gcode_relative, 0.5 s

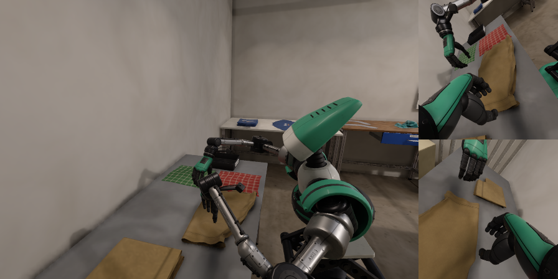R 564 -97 160, -1 1 -100, 42 91 1, 42, tips 15 19 124, 21 75 125, 4 76 125, -12 76 122, -28 78 109. L 468 142 161, 0 0 -100, -17 99 0, 42, tips 15 -18 125, 21 -75 126, 4 -75 126, -12 -76 122, -27 -78 109. Base. Camera 340 830 681, 20 -94 -29, -98 -20 -1

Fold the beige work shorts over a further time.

T1 G91 G1 X10.5 Y43.1 Z-3.8 A0.0 B0.0 C3.8 S41.4
T2 G91 G1 X-4.9 Y-2.3 Z-12.5 A0.0 B0.0 C-1.6 S41.6
